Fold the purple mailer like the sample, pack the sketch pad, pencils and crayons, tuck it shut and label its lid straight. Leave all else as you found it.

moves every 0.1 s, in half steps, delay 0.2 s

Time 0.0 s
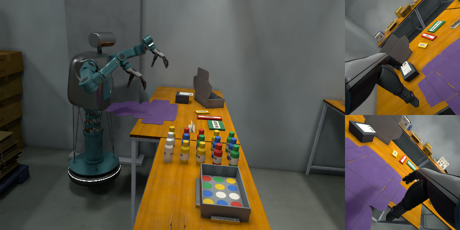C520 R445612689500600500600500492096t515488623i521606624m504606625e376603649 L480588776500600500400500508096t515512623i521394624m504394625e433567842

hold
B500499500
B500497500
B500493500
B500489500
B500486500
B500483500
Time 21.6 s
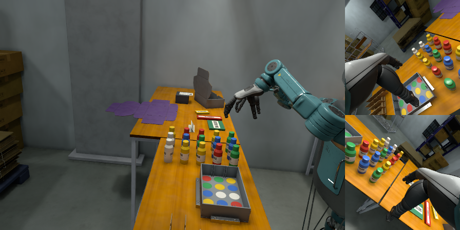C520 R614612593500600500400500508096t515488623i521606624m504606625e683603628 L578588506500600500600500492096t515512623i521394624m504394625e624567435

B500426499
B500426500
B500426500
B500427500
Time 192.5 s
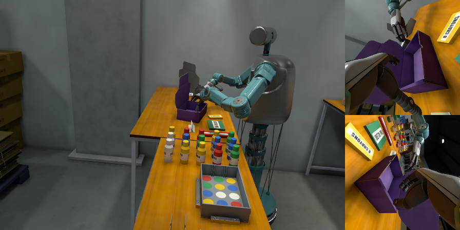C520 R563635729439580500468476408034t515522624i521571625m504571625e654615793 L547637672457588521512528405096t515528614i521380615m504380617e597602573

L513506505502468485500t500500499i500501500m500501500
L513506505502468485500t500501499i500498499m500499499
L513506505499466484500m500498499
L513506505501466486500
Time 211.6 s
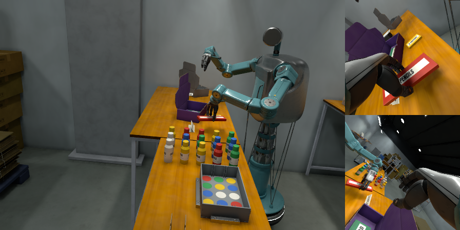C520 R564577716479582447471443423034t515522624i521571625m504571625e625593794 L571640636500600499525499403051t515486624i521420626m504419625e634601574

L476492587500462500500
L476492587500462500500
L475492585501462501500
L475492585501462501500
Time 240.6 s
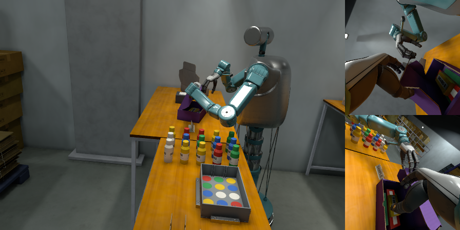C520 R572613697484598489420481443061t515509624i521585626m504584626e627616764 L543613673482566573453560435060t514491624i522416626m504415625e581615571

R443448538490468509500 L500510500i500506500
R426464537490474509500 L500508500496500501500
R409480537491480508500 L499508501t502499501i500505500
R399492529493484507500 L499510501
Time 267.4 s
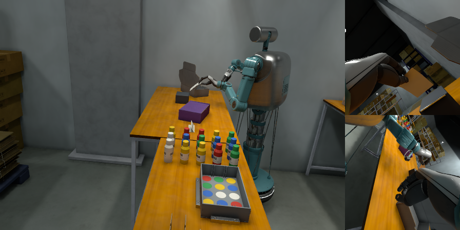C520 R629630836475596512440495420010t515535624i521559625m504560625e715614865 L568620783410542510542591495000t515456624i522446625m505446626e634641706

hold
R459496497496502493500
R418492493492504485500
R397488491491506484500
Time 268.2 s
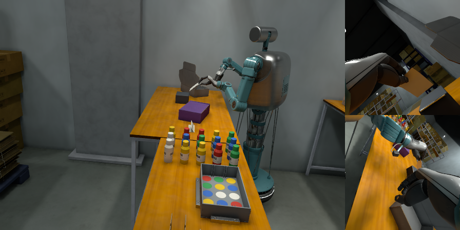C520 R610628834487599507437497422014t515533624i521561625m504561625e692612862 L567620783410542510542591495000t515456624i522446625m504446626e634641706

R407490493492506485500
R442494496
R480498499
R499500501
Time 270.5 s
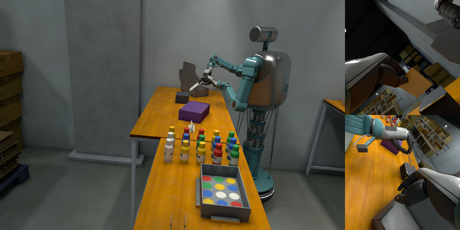C520 R588626831500600500433500425014t515533624i521561625m504561625e668601853 L568620783410542510542591495000t515457624i520446625m504447625e634641706

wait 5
L507498499500502500500
L541482503500514500500
L575466508500526500500
L592458509500532500500
R500500500 L587462513500534500500e509496465
L556486538500534500500
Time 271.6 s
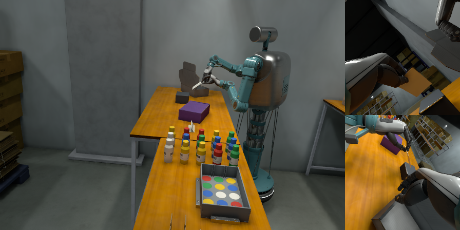C520 R588626831500600500433500425014t515533624i521561625m504561625e668601853 L576616784412543519542590491000t515457624i520446625m504447625e636641703

L522512563501536501500
L505524580501536501500
L501526575500534500500
L499516547499520499500
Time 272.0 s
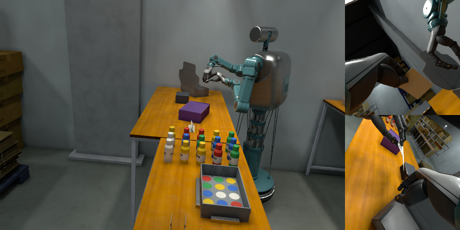C520 R588626831500600500433500425014t515533624i521561625m504561625e668601853 L589613793419542541538591481000t515457624i520446625m504447625e635640699

L499506517500508500500t501488495
hold
hold
hold
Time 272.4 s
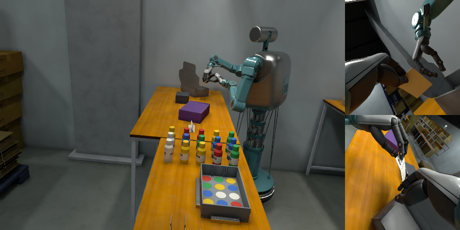C520 R588626831500600500433500425014t515533624i521561625m504561625e668601853 L589616804426542553534591475000t515457624i520446625m504447625e630639702

hold
B498504502
B491512506
B482523512
L500498492501500499500 B473533518
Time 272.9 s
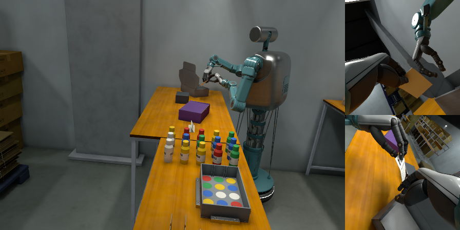C520 R588626831500600500434500425014t515533624i521561625m504561625e668601853 L589616804426542553534591475000t515457624i520447625m504448625e630639701

B467541522
B465544523
B466543523
B469538521
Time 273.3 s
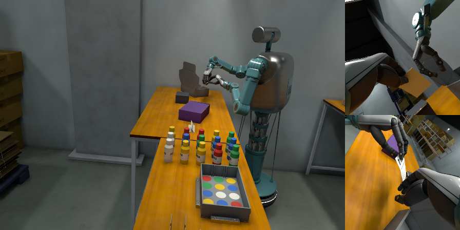C520 R585626808500600500437500422014t515533624i521561625m504561625e664601834 L587616781424542549536591477000t515457624i520447625m504448625e633639681

B476529516
B485519510
B494508505
L498502507 B501508504
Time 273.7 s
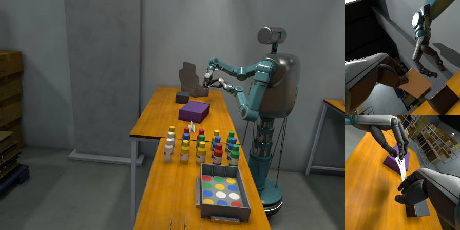C520 R583626779500600500442500418014t515533624i521561625m504561625e660601811 L587616752421542545537591480000t515457624i520447625m504448625e639639655

B505519507
B506534513
B506547518
B507555520
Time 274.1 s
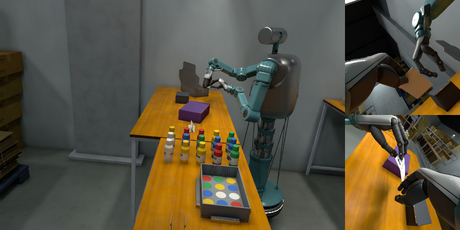C520 R580626773500600500444500417014t515533624i521561625m504561625e656601805 L585616746420542543537591480000t515457624i520447625m504448625e638639649

B507558521
B507556521
B506550519
B505540516
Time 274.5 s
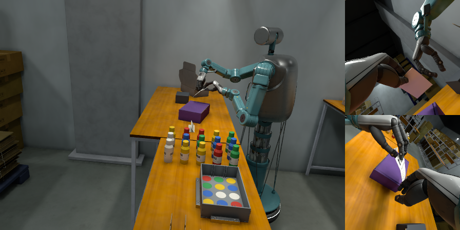C520 R562626747500600500449500414014t515533624i521561625m504561625e637601784 L569616720418542538538591482000t515457624i520447625m504448625e629639627

B504527511
B502513505
hold
hold
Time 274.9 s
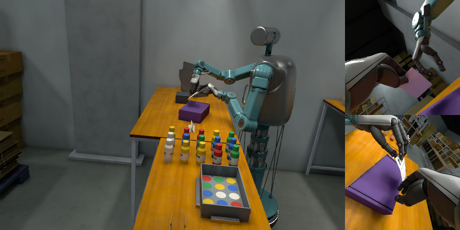C520 R550626724500600500453501412014t515533624i521561625m504561625e622601766 L557616698416542534539591485000t515457624i520447625m504448625e622639609

hold
hold
Lt500488496
hold
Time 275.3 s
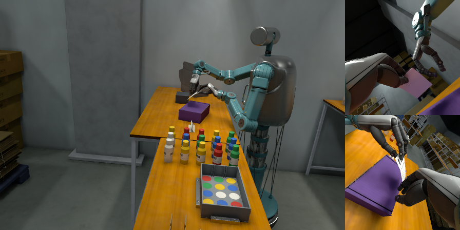C520 R550626725500600500453500412014t515533624i521561625m504561625e622601765 L558616698416542534539591484000t515457624i520447625m504448625e622639609

hold
R500508494 L504536496
R501516489 L510570491
R501518486 L510568491
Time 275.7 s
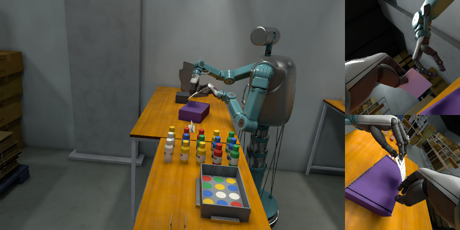C520 R550626724500600500453500412014t515533624i521561625m504561625e622601765 L557616698416542534539591484000t515458624i520447625m504448625e622639608

R501518486 L509550495
R502520487 L510540496
R502520487 L514538495
R501518486 L516536494
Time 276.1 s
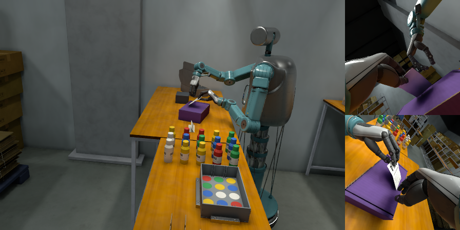C520 R550630721500600500453500412014t515533624i521561625m504561625e622603764 L559629696416542534539591484000t515458624i520447625m504448625e625639605

R501516489 L513534494
R499512493 L507522496
R500504497 L504508499
hold
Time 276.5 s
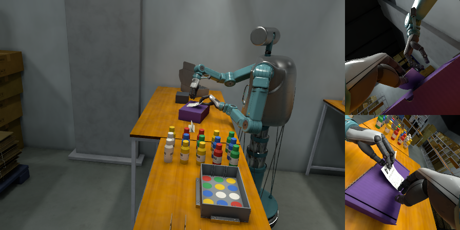C520 R550633719500600500453500412014t515533624i521561625m504561625e623605762 L562637695416542534539591484000t515458624i520447625m504448625e627639603

hold
hold
hold
hold
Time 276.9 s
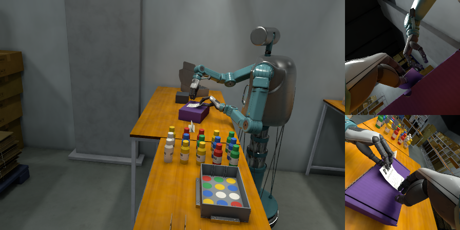C520 R550634718500600500453500412014t515533624i521561625m504561625e623605762 L563638695416542534539591484000t515458624i520447625m504448625e627639603

R501500501 L500498503
hold
hold
hold
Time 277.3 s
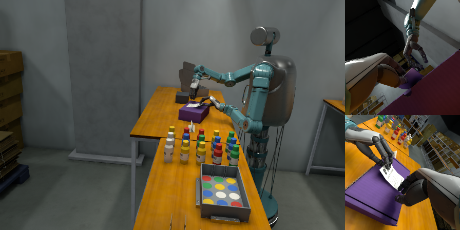C520 R550634719500600500453500412014t515533624i521561625m504561625e623605762 L563638695416542534539591484000t515458624i520447625m504448625e627639603

R488504465
R474512432
R471526424
R476538438
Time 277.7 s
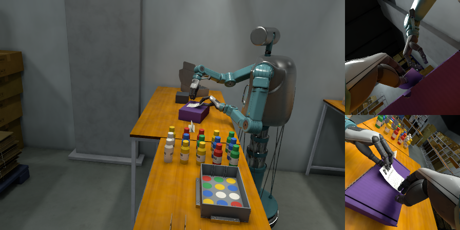C520 R549634716500600500453500412014t515533624i521561625m504561625e622605760 L563638696416542534539591484000t515458624i520447625m504448625e627639603

R488534465
R496524487
R499518499
R500518500
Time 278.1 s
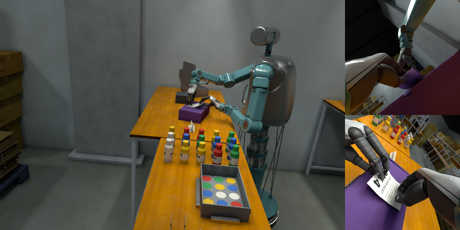C520 R544641703501600500453500412014t515533624i521561625m504561625e618605750 L563638695416542534539591484000t515458624i520447625m504448625e627639603

hold
R500518503
Rt499501500
hold
